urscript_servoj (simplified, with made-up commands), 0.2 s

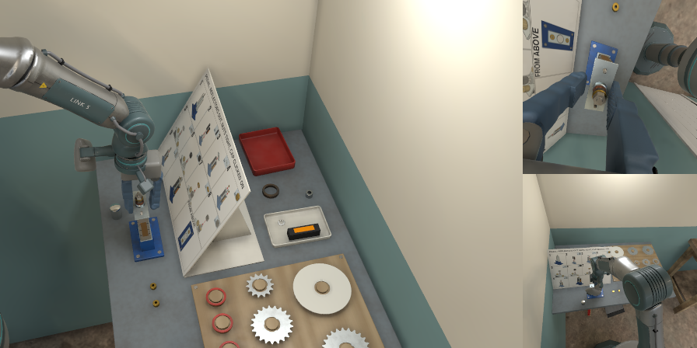R joints -39 30 109 3 47 -76, 411 314 136, -10 -3 -99, -92 -38 11, 37. Torso joints 244. Base. Camera 766 -479 1145, -6 68 -73, 99 13 4
servoj([-0.6733, 0.5290, 1.8955, 0.0484, 0.8152, -1.3211])
rq_move(149)
set_torso([0.244])
set_base([0.000, 0.000, 0.0000])

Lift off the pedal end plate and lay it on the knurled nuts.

servoj([-0.6752, 0.5289, 1.8972, 0.0399, 0.8094, -1.3128])
rq_move(183)
set_base([0.000, 0.000, -0.0002])
